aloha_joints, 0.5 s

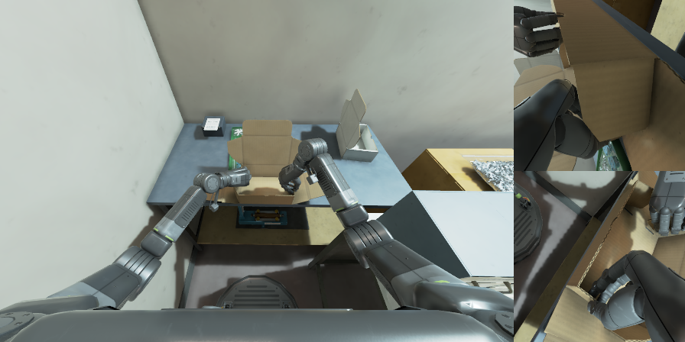R joints 35 13 -26 81 41 -99 -60, 471 -150 61, -1 -34 -94, 5 94 -34, 0, tips 16 37 124, 22 51 125, 4 50 125, -12 46 120, -28 49 110. L joints 23 17 -32 83 52 -41 -94, 554 65 39, 76 -3 -65, 5 100 0, 0, tips 14 -36 124, 21 -49 125, 4 -50 124, -13 -48 122, -28 -49 110. Torso joints 396. Base. Head 0 50. Camera 69 0 663, 64 0 -77, 0 -100 0
[0.401, 0.299, -0.558, 1.449, 0.909, -0.708, -1.636, 0.00, 0.014, -0.036, 0.124, 0.021, -0.049, 0.125, 0.004, -0.050, 0.124, -0.013, -0.048, 0.122, -0.028, -0.049, 0.110, 0.613, 0.234, -0.448, 1.414, 0.721, -1.735, -1.054, 0.00, 0.016, 0.037, 0.124, 0.022, 0.051, 0.125, 0.004, 0.050, 0.125, -0.012, 0.046, 0.120, -0.028, 0.049, 0.110, 0.396, 0.000, 0.000, 0.000, 0.000, 0.872]

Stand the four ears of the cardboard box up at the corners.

[0.335, 0.310, -0.575, 1.458, 0.919, -0.553, -1.737, 0.00, 0.017, -0.053, 0.118, 0.020, -0.038, 0.121, 0.004, -0.049, 0.123, -0.012, -0.046, 0.121, -0.028, -0.048, 0.110, 0.616, 0.230, -0.450, 1.400, 0.718, -1.728, -1.053, 0.01, 0.016, 0.067, 0.109, 0.020, 0.040, 0.120, 0.004, 0.047, 0.124, -0.011, 0.043, 0.119, -0.028, 0.050, 0.110, 0.396, 0.000, 0.000, 0.000, 0.000, 0.872]
